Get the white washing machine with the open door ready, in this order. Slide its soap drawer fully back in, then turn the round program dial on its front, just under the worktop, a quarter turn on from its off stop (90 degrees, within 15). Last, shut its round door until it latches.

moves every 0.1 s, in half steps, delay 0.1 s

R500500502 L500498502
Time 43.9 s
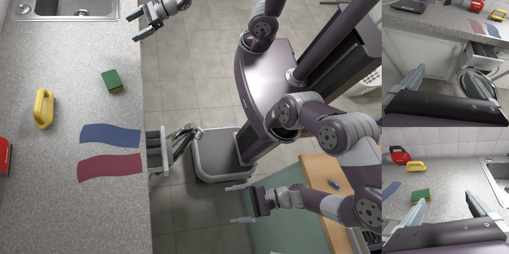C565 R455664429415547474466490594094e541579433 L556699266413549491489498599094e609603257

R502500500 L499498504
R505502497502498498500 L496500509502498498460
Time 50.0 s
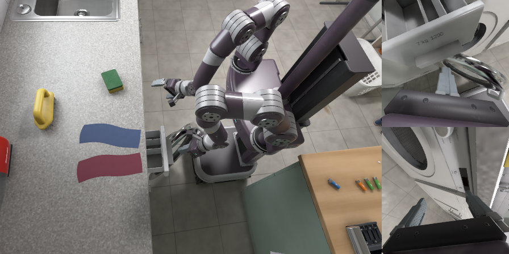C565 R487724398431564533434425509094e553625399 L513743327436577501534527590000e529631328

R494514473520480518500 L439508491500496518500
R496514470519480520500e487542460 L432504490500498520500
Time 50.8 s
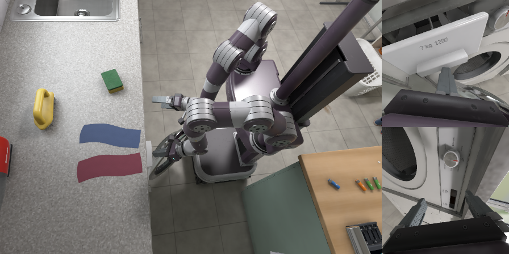C565 R484731384407531518465410474094e549644385 L482745323416554498520536591000e524644325

R497516460496474528500 L445496494500498516500
R498516462491474524500 L458496495499498513500
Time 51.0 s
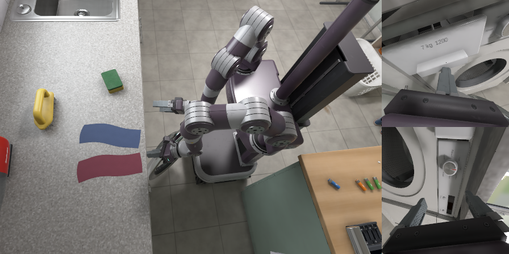C565 R483733379403521508477407472094e549651384 L476745322412547497517537591000e523647324

R501516465489474523500 L467496497500498510500
R501512469486478521500e466552475 L477498499500500508500
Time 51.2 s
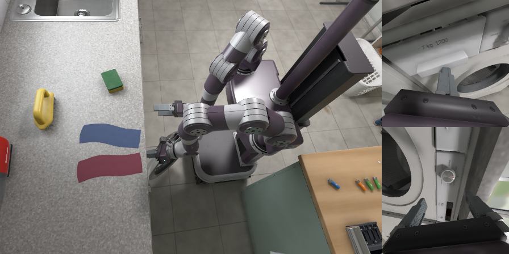C565 R483734375401513498488404474094e548658383 L471745321410544496515538591000e522649324

R502510473487480517500 L484498500
R500508482490486512500 L487498499500500502500
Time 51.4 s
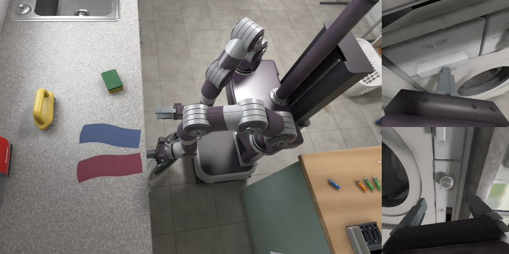C565 R483736371401503488499402479094e544666380 L469745321409541496514539591000e522651324

R498504492
R498502498498498502500
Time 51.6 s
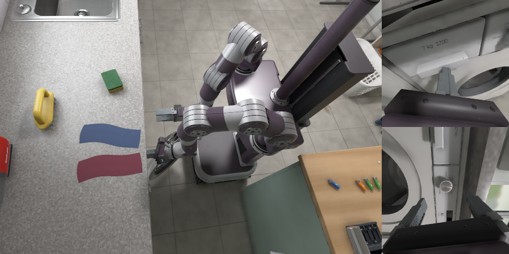C565 R483737370401500486502402481094e544668381 L469745321409541496514539591000e522652324

hold
hold
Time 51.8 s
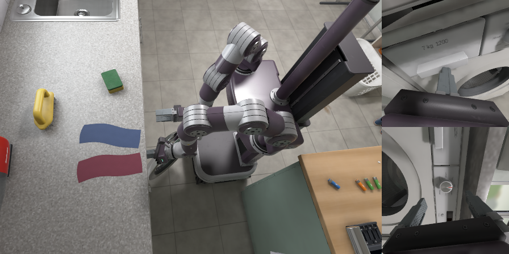C565 R483737369401500485503402481094e544669381 L469745321409541496514539591000e522652324

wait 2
R494498501 L496498499
R484498500500500500486 L508498498499502496500
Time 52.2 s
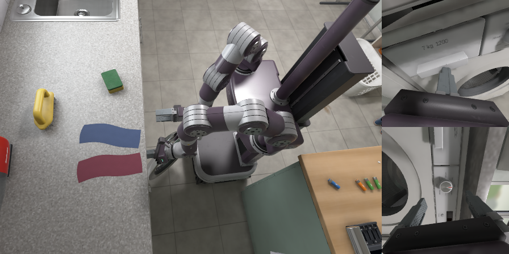C565 R483737369401500485503402481094e544669381 L469745321409541496514539591000e522652324

R460498494 L542500495496504491500
R439496493 L578500491493508485500
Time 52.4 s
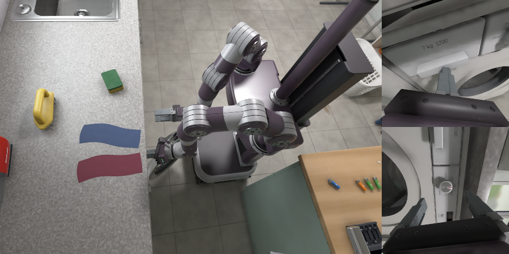C565 R481737369401500485503402481094e543668381 L470745321409542497515539591000e522651324

R431494493 L598500489492510483500e509478467
R428492491 L605504491492512481500e508482463
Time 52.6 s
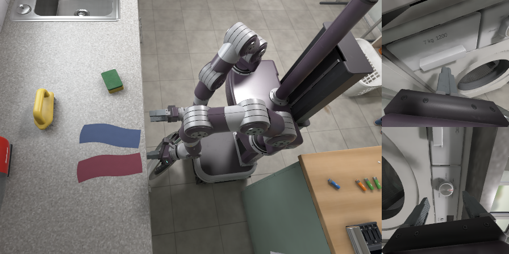C565 R474737368401500486503402481080e539669383 L477745320411546498519540590000e523648321

R439496493 L600516497491514477500e509492465
R452498494 L590528501489516476500
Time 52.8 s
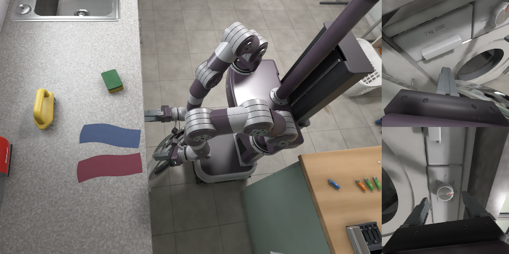C565 R466736367401499486504402481080e535669384 L489745319415552501526541587000e524646318

R464498496 L582544509488516474500
R475498497500498498460 L575556514488518472500
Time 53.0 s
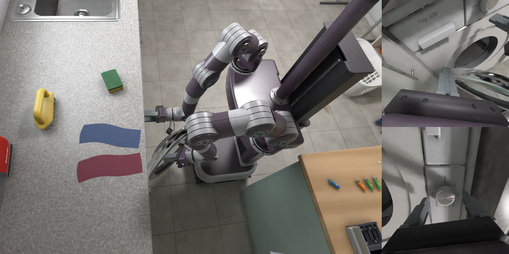C565 R461736366401499486503402481080e533670385 L498748319420560503534542584000e525647314

R487498499500500498460 L573560515487518470500
R496498501500500500460 L571558515490516472500
